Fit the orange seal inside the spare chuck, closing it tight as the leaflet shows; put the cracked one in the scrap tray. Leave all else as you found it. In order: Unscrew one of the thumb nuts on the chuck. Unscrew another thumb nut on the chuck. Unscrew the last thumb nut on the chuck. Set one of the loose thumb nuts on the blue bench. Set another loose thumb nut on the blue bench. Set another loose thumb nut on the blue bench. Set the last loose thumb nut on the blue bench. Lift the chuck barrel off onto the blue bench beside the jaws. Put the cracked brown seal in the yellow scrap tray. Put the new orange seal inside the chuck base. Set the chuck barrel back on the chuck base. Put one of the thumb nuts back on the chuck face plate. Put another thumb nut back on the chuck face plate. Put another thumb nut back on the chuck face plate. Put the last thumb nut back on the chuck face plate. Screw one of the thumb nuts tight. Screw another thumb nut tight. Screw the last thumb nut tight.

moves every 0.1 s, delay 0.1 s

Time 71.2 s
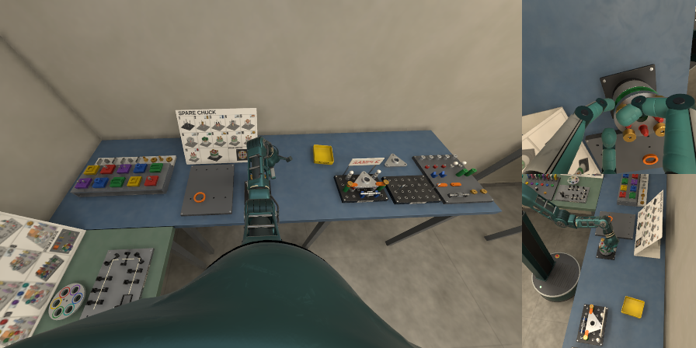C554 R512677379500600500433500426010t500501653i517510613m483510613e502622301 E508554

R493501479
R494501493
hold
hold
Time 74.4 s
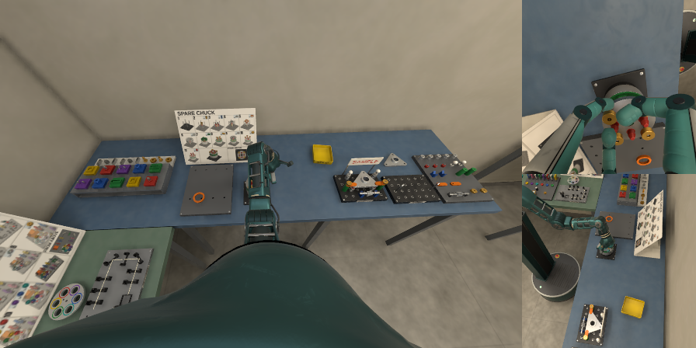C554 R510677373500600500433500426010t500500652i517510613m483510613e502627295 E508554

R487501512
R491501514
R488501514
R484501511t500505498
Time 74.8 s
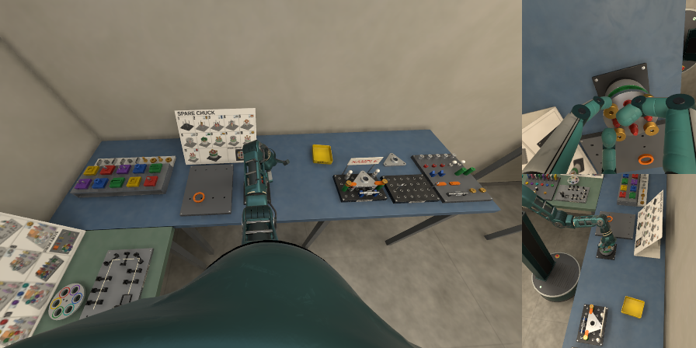C554 R507677377500600500433500426012t500496654i517510613m483510613e499625298 E508554

R485500516
R493499518t500507497
R517497505
R535498488t500500499
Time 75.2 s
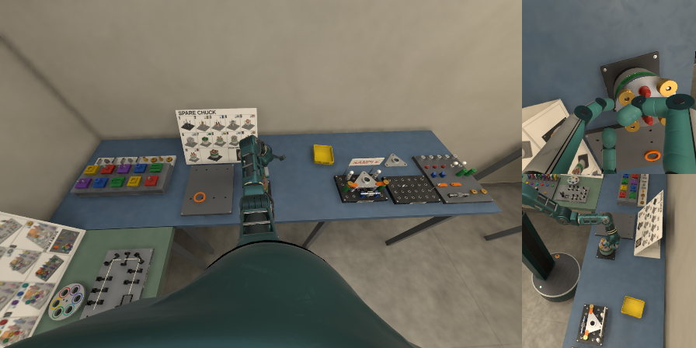C554 R505677382500600500433500426010t500501652i517510613m483510613e500619303 E508554

R524500475t500499500
R501500472
R486501484t500499501
R481502502
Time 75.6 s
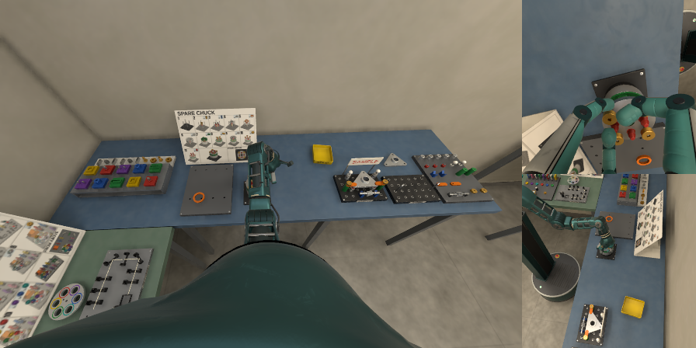C554 R510677373500600500433500426010t500500652i517510613m483510613e502627295 E508554

R486502511
R491501514
R488501514
R484501512t500504498
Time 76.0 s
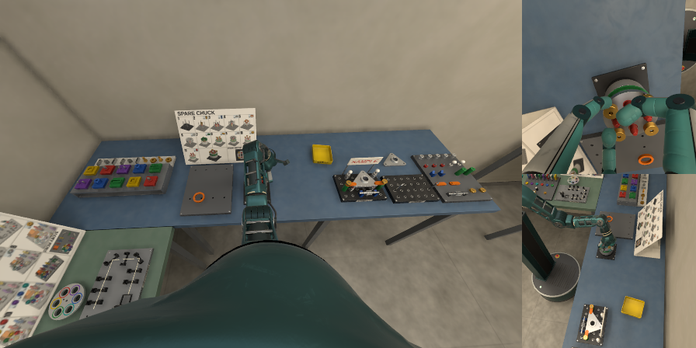C554 R507677377500600500433500426012t500496655i517510613m483510613e499625298 E508554

R485500516t500506497
R493499518t500508496
R517497505t500504498
R535498488t500499500
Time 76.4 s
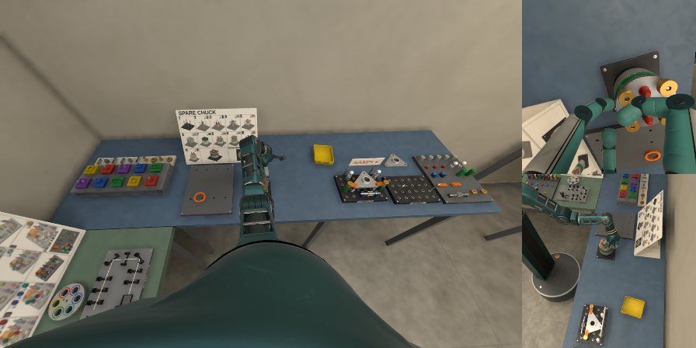C554 R505677382500600500433500426011t500502652i517510613m483510613e500619303 E508554

R524500475
R502500471
R493500480
R493500493
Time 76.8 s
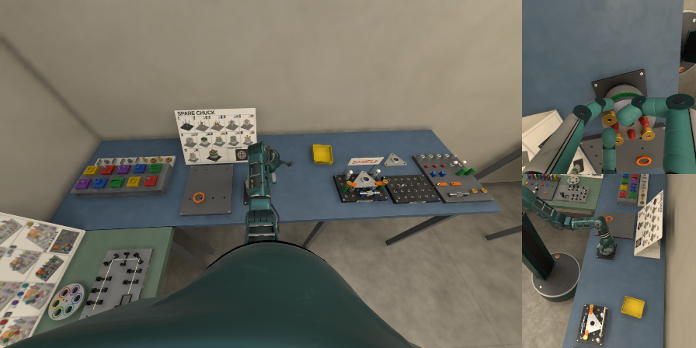C554 R511677373499600500433500426010t500500652i517510613m483510613e502627295 E508554

hold
hold
hold
hold
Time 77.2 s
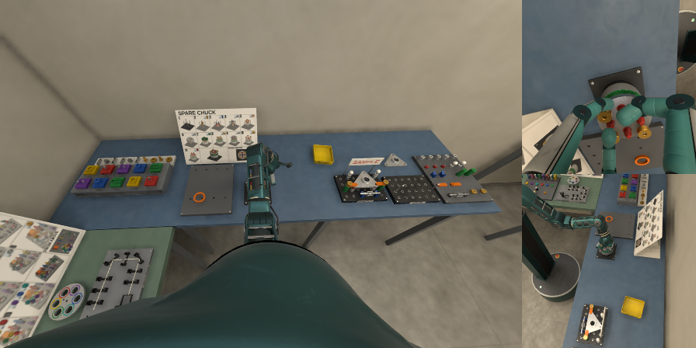C554 R511677372500600500433500426010t500500652i517510613m483510613e502628293 E508554

R493501504
R486501509
R488501511
R491500513t500501500
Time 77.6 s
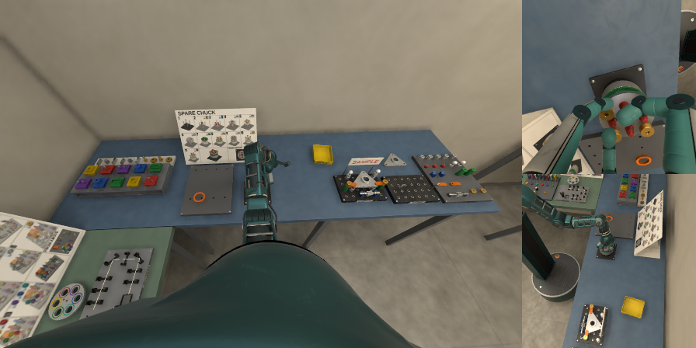C554 R509677374501600499433500426011t500499653i517510613m483510613e501626296 E508554

R488500512
R484501511
R486501515t500506497
R494499518t500508497
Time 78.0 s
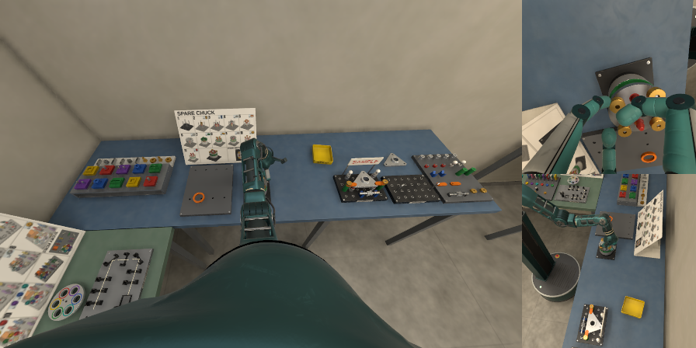C554 R504677379500600500433500426013t500496655i517510613m483510613e499623299 E508554

R517497506t500504498
R534498488t500500501
R524500474t500498501
R501500471
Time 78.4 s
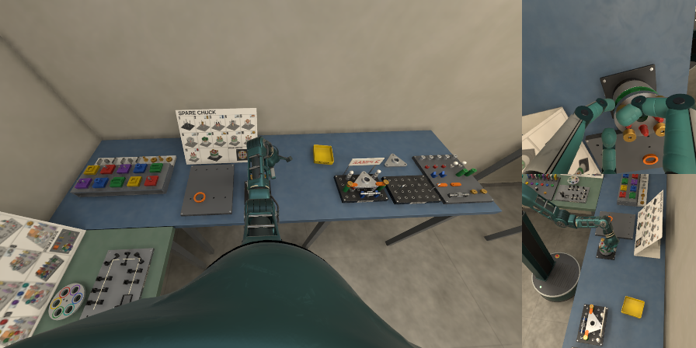C554 R512677379500600500433500426010t500501653i517510613m483510613e502622301 E508554

R486501484
R482502502
R487501512
R491501514
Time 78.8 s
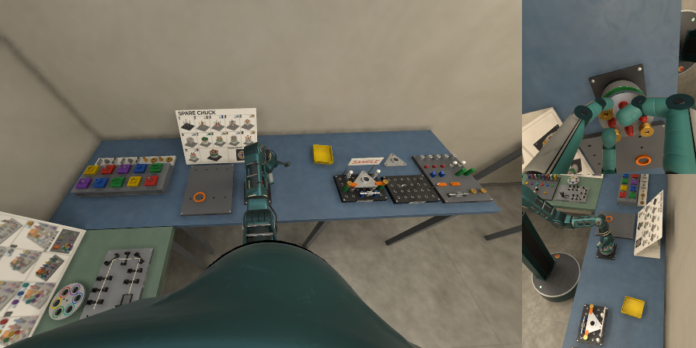C554 R509677374501600499433500426010t500499653i517510613m483510613e502627296 E508554

R488501513t500502499
R484501511t500505497
R485500516
R493499518t500508496
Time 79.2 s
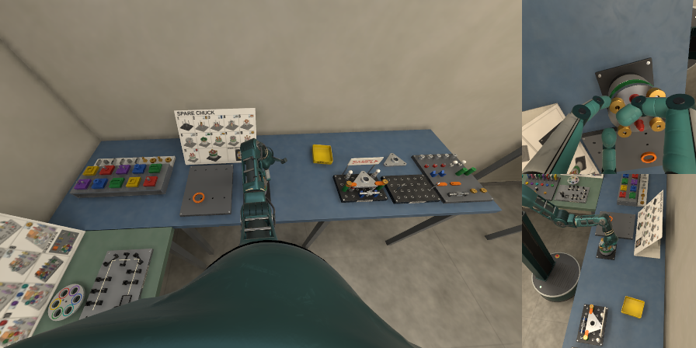C554 R504677379500600500433500426012t500496655i517510613m483510613e499623299 E508554

R517497505t500504498
R535498488t500499500
R524500475t500498501
R501500471
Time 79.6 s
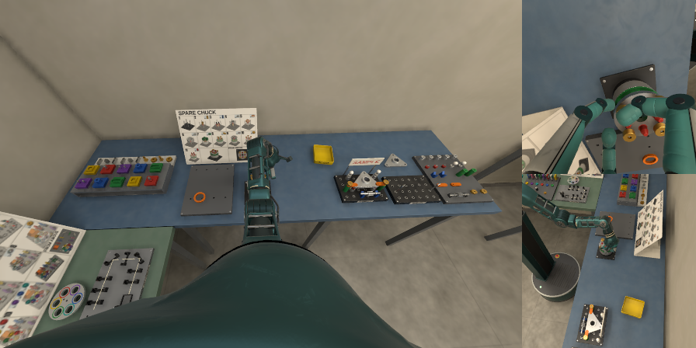C554 R513677379500600500433500426010t500501652i517510613m483510613e502622301 E508554

R485501484
R482502502
R487501512
R491501514
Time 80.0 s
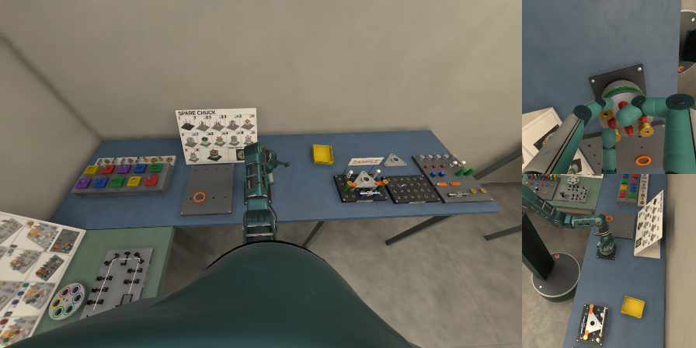C554 R509677374501600499433500426010t500500653i517510613m483510613e502627296 E508554

R488501514
R484501512t500504498
R485500516t500506497
R493499518t500507497
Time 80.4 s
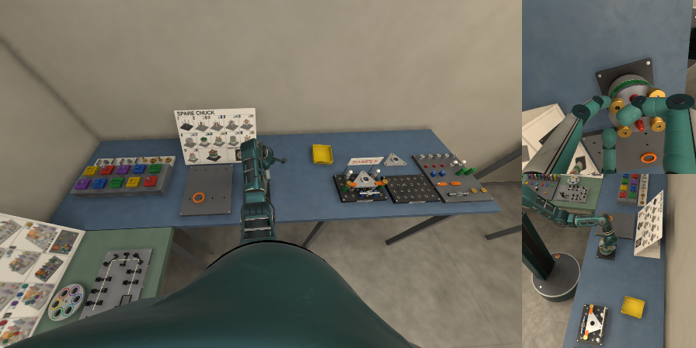C554 R504677379500600500433500426013t500496655i517510613m483510613e499623299 E508554

R517497505
R535498488t500499500
R524500475
R501500472
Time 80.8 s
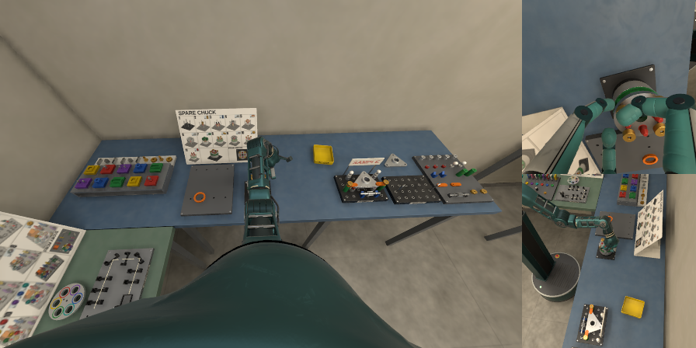C554 R513677379500600500433500426010t500501652i517510613m483510613e502622301 E508554

R486501484
R481502502
R486502512
R491501514t500501500
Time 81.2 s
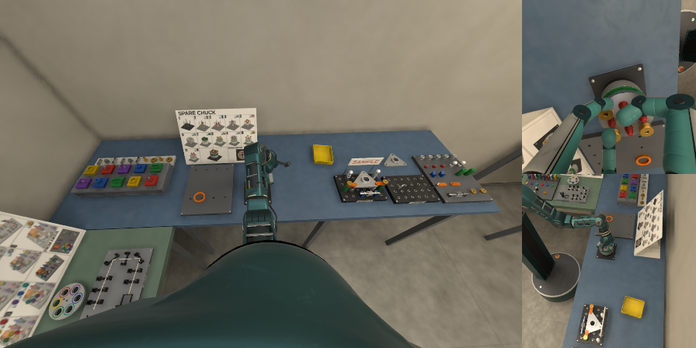C554 R509677374501600499433500426010t500499653i517510613m483510613e502627296 E508554

R488501513
R484501511
R485500515t500506497
R494499518t500508497
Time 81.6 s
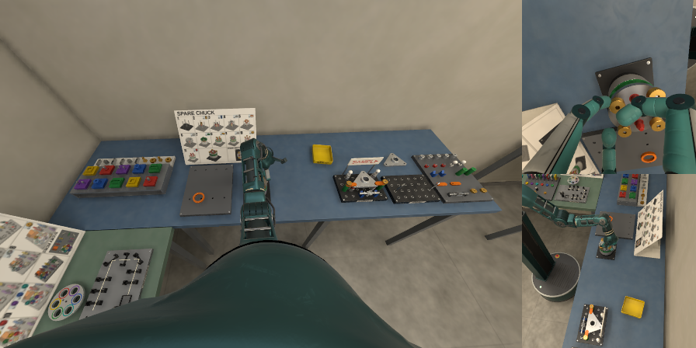C554 R504677378500600500433500426013t500496655i517510613m483510613e499623299 E508554

R517497506t500504498
R535498488t500499500
R524500474
R502500470
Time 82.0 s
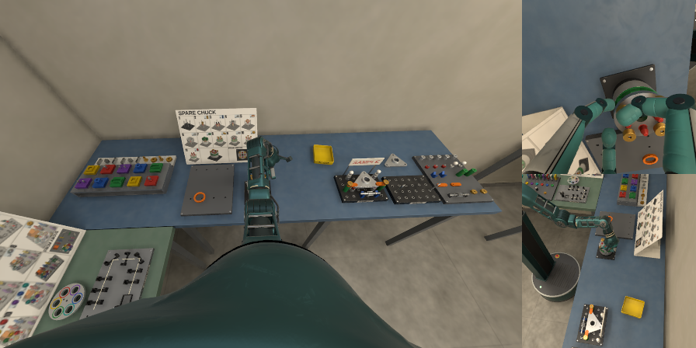C554 R513677378500600500433500426010t500501652i517510613m483510613e502622301 E508554

R492500480
hold
hold
hold
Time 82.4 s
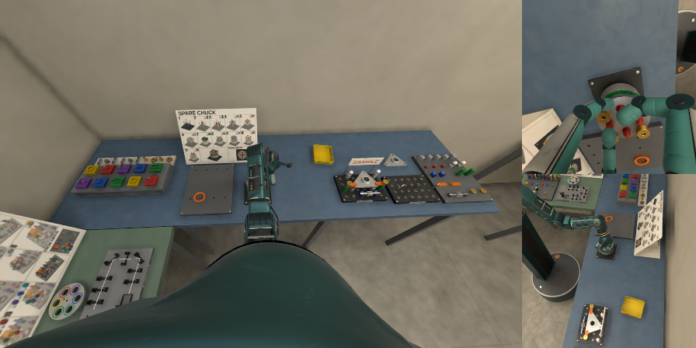C554 R511677372500600500433500426010t500500652i517510613m483510613e503628294 E508554

hold
hold
R493500503
R487501509
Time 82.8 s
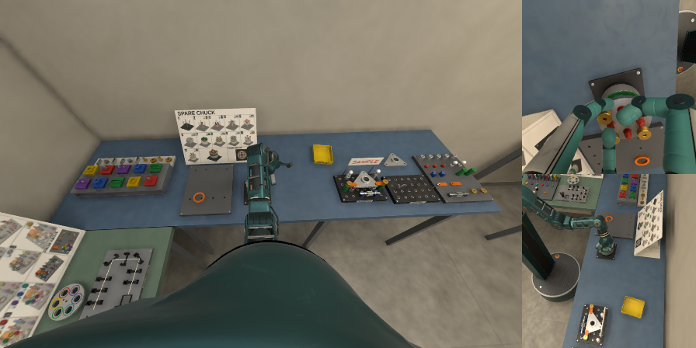C554 R511677372500600500433500426010t500500652i517510613m483510613e502628294 E508554

R488501512
R491501513
R488501513t500502500
R485501510
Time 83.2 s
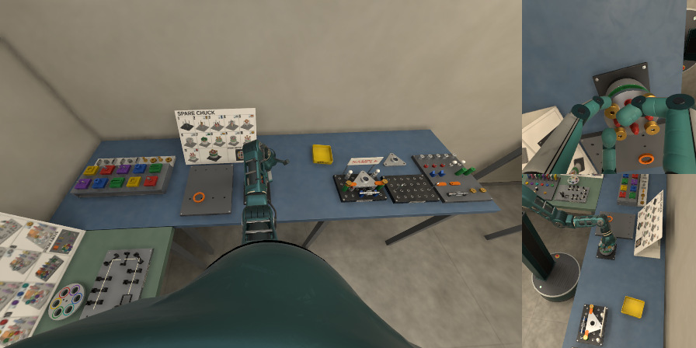C554 R507677377500600500433500426013t500495654i517510613m483510613e500625298 E508554

R487500514t500506498
R496500516t500507497
R518497505t500503498
R534498488t500500499
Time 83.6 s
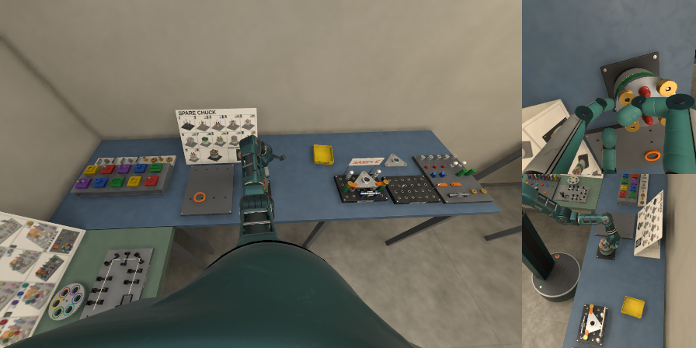C554 R505677383500600500433500426011t500502652i517510613m483510613e500619303 E508554

R523500475t500498500
R501500470t500498501
R492500479
hold
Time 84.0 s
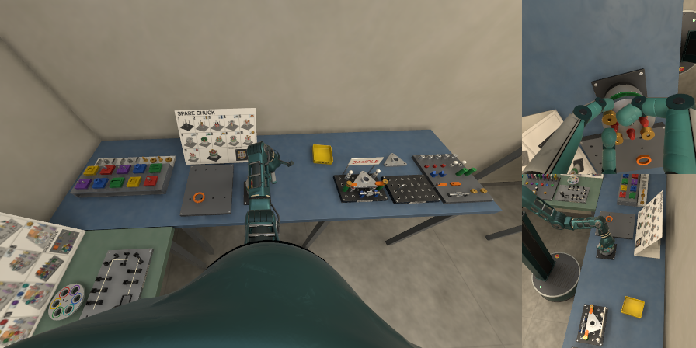C554 R511677372500600500433500426010t500500652i517510613m483510613e502627295 E508554

hold
hold
hold
hold
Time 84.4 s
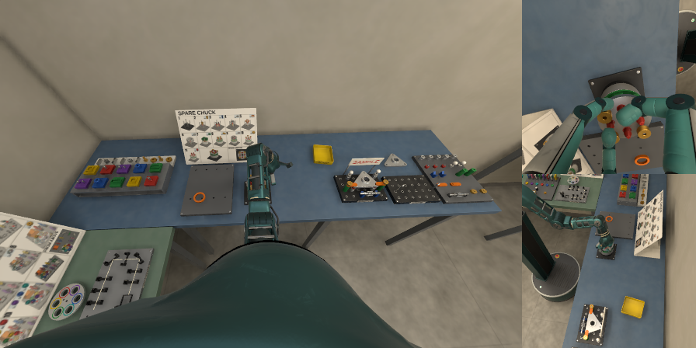C554 R511677372500600500433500426010t500500653i517510613m483510613e502628293 E508554

R500492499
R499485498500503500500
R498484492500512500500
R497488485500523500500
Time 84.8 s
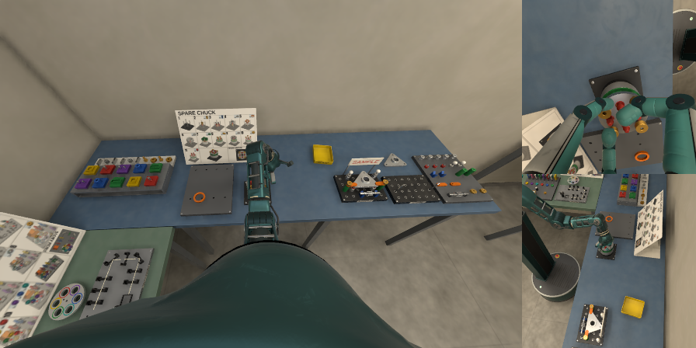C554 R511673371500600500430500428010t500500653i517510613m483510613e503628294 E508554

R496493478500530500500
R495497474500533500500
R494501472499534500500
R494503474499533500500
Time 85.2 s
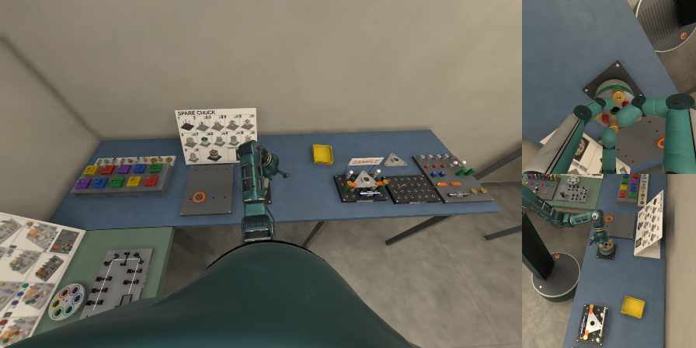C554 R509670362500600501406500465010t500500653i517510613m483510613e500629292 E508554

R495508480499528500500
R497513487499521500500
R499515493499512500500
R500514498
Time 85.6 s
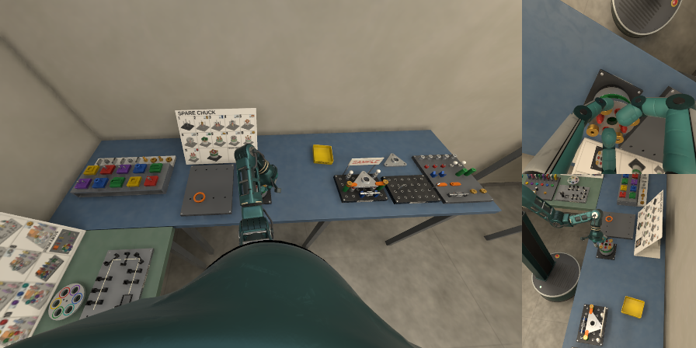C554 R507674354500600501400500502010t500500653i517510613m483510613e499630290 E508554

R500509500
hold
hold
R500500500
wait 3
R499500500
hold
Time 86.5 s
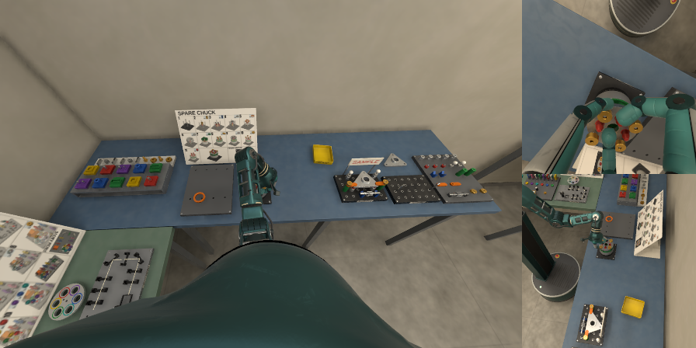C554 R507677354500600500400500503010t500500653i517510613m483510613e499630290 E508554

hold
hold
R499501508
R499501516
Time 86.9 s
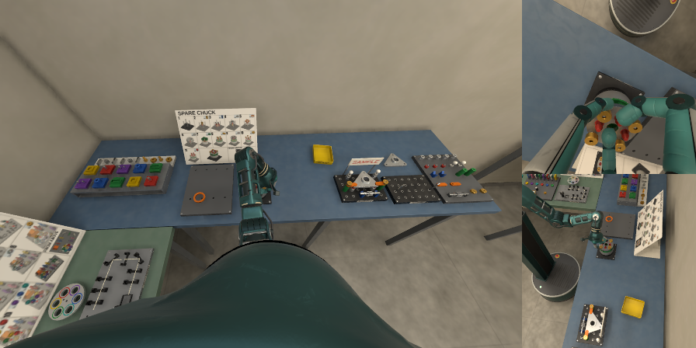C554 R507677354500600500400500503010t500500653i517510613m483510613e498630290 E508554

R501501516
R503500516
R502500519t500503499
R500501519t500506497
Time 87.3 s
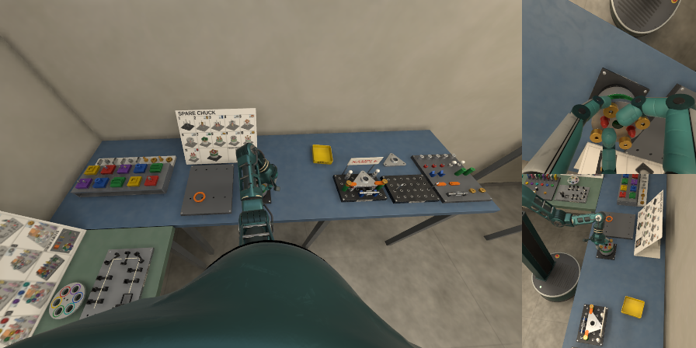C554 R508678360500600500400500504014t500494655i517510613m483510613e498627296 E508554

R505501518t500508496
R512499512t500509495
R513497489t500508496
R509497467t500502499
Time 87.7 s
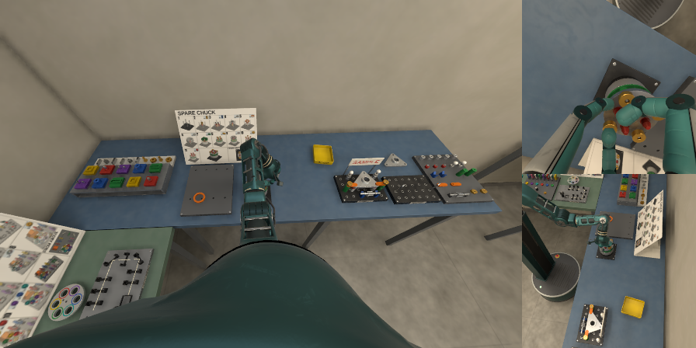C554 R512677364500600500400500503011t500502651i517510613m483510613e500623299 E508554

R493499469t500498501
R478501484
R480502502t500498501
R491503514
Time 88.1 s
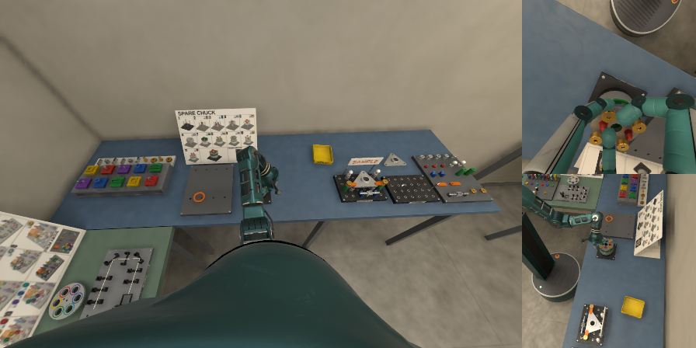C554 R507677355500600501400500503010t500501652i517510613m483510613e499630291 E508554

R500502516
R504500516
R503499520
R501500522
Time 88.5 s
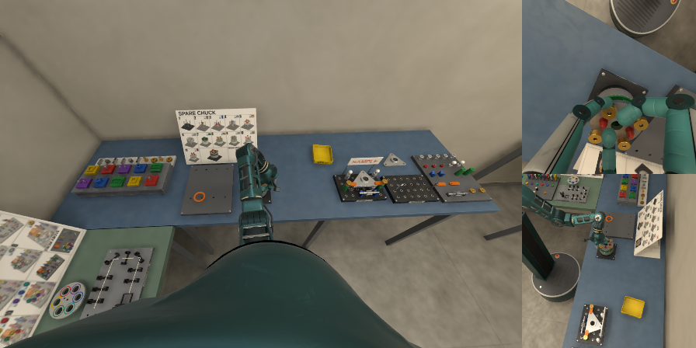C554 R508678360500600499400500504012t500496654i517510613m483510613e498627296 E508554

R505501522
R512500514t500507497
R513498489t500507497
R509497466t500502499
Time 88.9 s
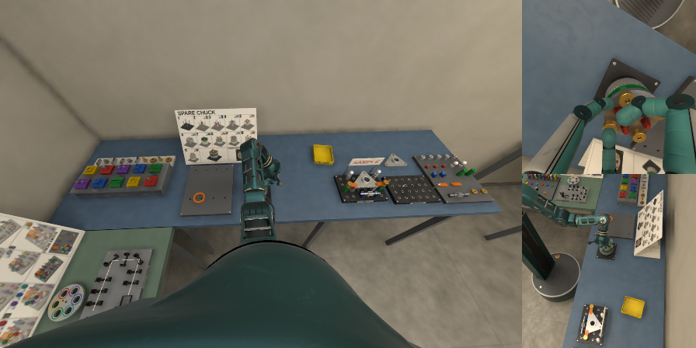C555 R512678364500600500400500503010t500500652i517510613m483510613e500623298 E508554

R493498468t500499500
R479500484t500498501
R481502503
R491503515
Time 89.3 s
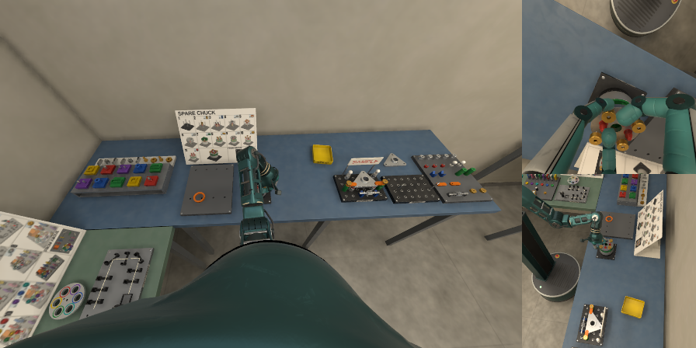C554 R507677355500600501400500503010t500500652i517510613m483510613e499630291 E508554

R500502516
R504500516
R503500519
R500501521t500504498
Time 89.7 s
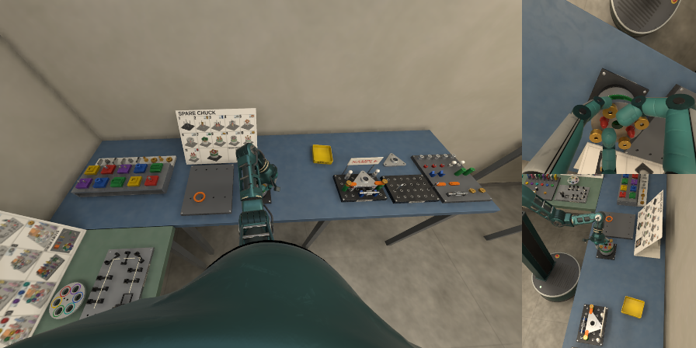C554 R508677360500600500400500504013t500496655i517510613m483510613e498627296 E508554

R505501521t500507497
R512500514t500508496
R513498489
R509497467t500500499
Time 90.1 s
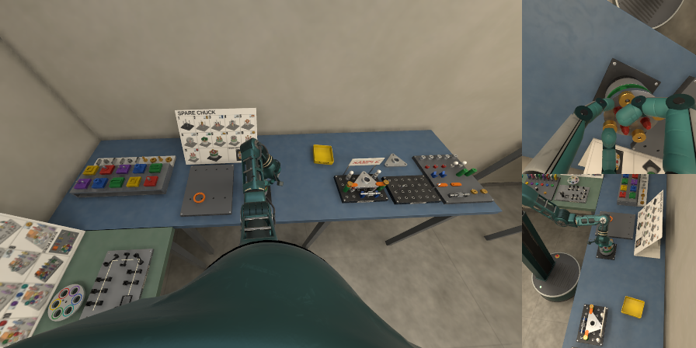C555 R512678364500600500400500503011t500502652i517510613m483510613e500623298 E508554

R493498468t500498501
R479500484
R480502503
R490503515
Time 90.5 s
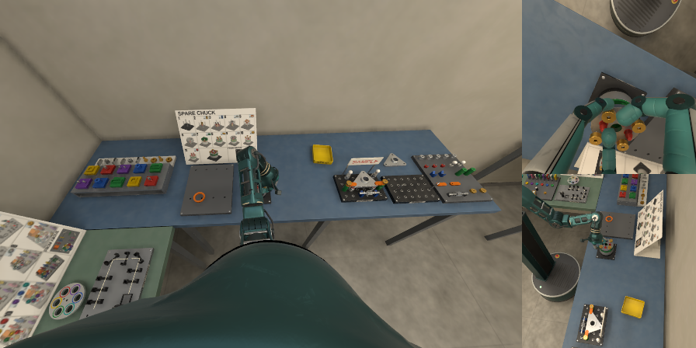C554 R507677355500600501400500503010t500500653i517510613m483510613e499630291 E508554

R500502516
R505500516
R504500520
R501501521t500504498
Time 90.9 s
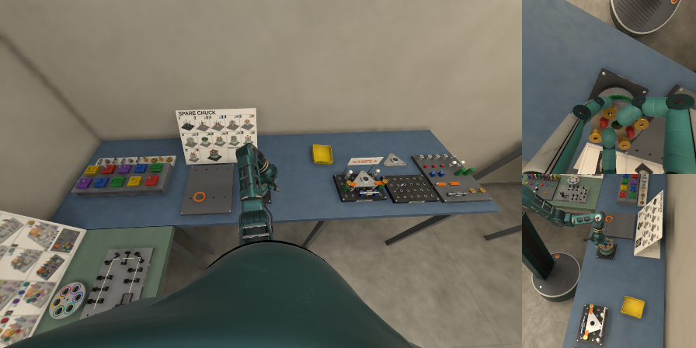C554 R508677360500600500400500504013t500495655i517510613m483510613e498627296 E508554

R505501521t500507496
R511499514t500508496
R513497489t500507496
R510497466t500502499
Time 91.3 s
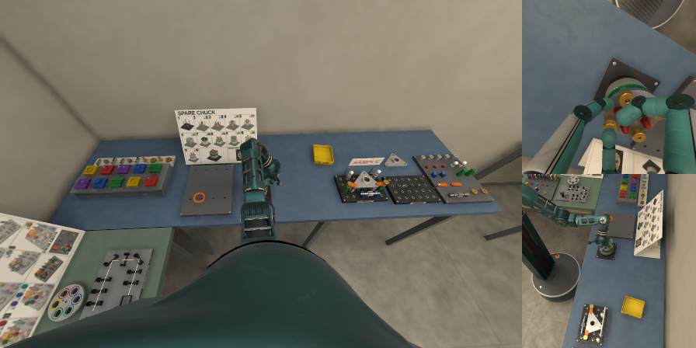C555 R512677364500600500400500503011t500501652i517510613m483510613e500623298 E508554

R494499468t500499501
R479500483t500498502
R480501495t500498501
hold
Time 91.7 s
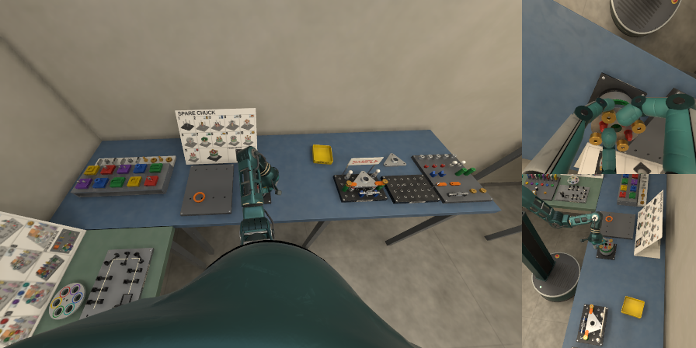C554 R507677354500600501400500503010t500501653i517510613m483510613e499630291 E508554

R499501501
hold
hold
hold
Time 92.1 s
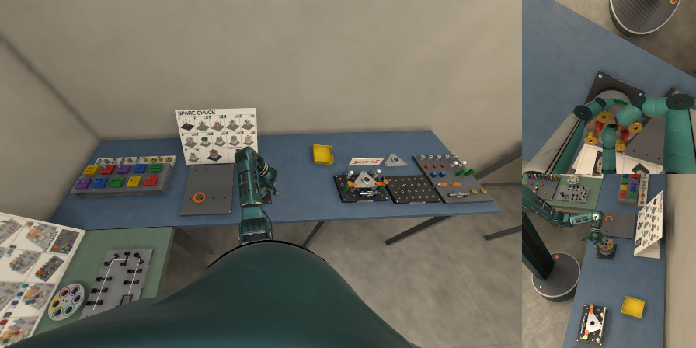C554 R507677354500600500400500503010t500500652i517510613m483510613e498630290 E508554

hold
R499500500
hold
hold
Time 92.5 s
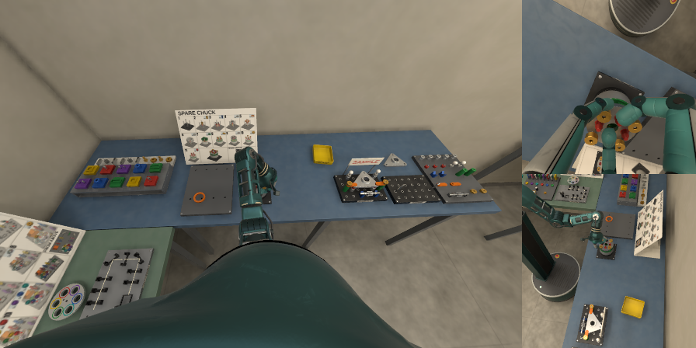C554 R507677353500600500400500503010t500500652i517510613m483510613e499630289 E508554

hold
R500500508
R499501516
R501501516
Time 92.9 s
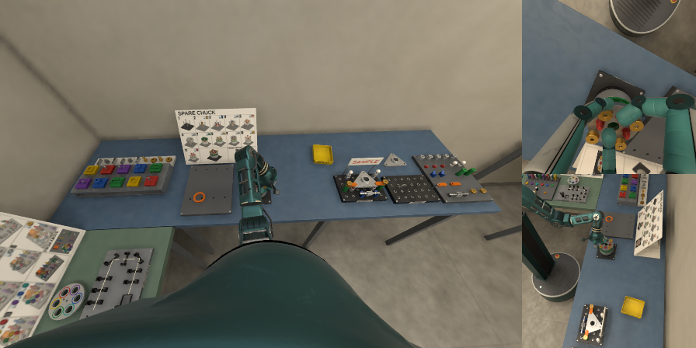C554 R507677356500600500400500503010t500500652i517510613m483510613e498630291 E508554

R503500516501500500500
R502501518
R500502519t500505498
R505501519
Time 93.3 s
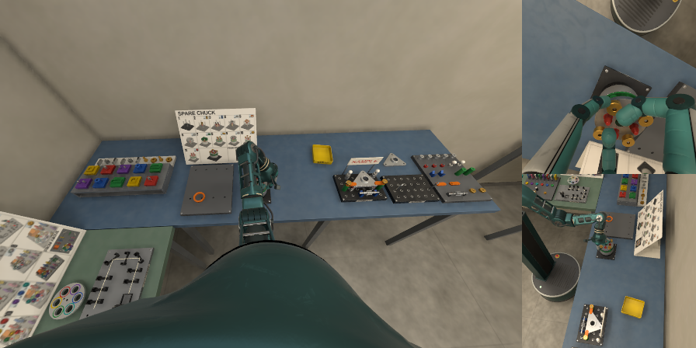C554 R508677361500600500400500504013t500494655i517510613m483510613e498626297 E508554

R512499513t500508496
R514497488t500503498
R509497467t500499500
R493499468t500498501
